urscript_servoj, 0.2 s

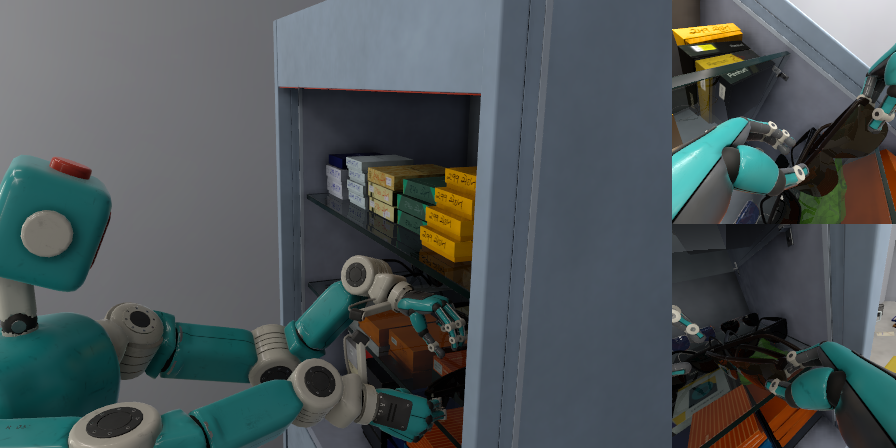R joints 93 -16 -88 48 -138 33 -51, 449 222 51, 20 89 -41, 98 -22 0, 0, tips 10 26 82, 17 35 83, 6 35 82, -6 27 38, -14 27 34. L joints 55 46 3 82 68 -69 -17, 446 299 94, 59 -24 -77, -75 19 -63, 18, tips 10 -17 82, 16 -45 83, 4 -45 83, -6 -27 43, -14 -26 39. Torso joints 626. Camera 624 -417 435, -42 88 -23, 90 43 0
servoj([1.6293, -0.2849, -1.5434, 0.8323, -2.4154, 0.5826, -0.8927]) # right
rq_move(255) # right
set_thumb([0.010, 0.026, 0.082]) # right
set_index([0.017, 0.035, 0.083]) # right
set_middle([0.006, 0.035, 0.082]) # right
set_ring([-0.006, 0.027, 0.038]) # right
set_little([-0.014, 0.027, 0.034]) # right
servoj([0.9619, 0.8026, 0.0459, 1.4247, 1.1922, -1.2032, -0.2938]) # left
rq_move(181) # left
set_thumb([0.010, -0.017, 0.082]) # left
set_index([0.016, -0.045, 0.083]) # left
set_middle([0.004, -0.045, 0.083]) # left
set_ring([-0.006, -0.027, 0.043]) # left
set_little([-0.014, -0.026, 0.039]) # left
set_torso([0.626])

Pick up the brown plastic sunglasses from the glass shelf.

servoj([1.6292, -0.2848, -1.5431, 0.8324, -2.4164, 0.5818, -0.8917]) # right
set_thumb([0.012, 0.043, 0.074]) # right
set_index([0.014, 0.027, 0.080]) # right
set_middle([0.004, 0.027, 0.078]) # right
set_ring([-0.007, 0.028, 0.037]) # right
servoj([0.9693, 0.7998, 0.0376, 1.4172, 1.1878, -1.2053, -0.2936]) # left
rq_move(179) # left
set_thumb([0.010, -0.016, 0.083]) # left
set_index([0.016, -0.046, 0.083]) # left
set_little([-0.014, -0.026, 0.038]) # left
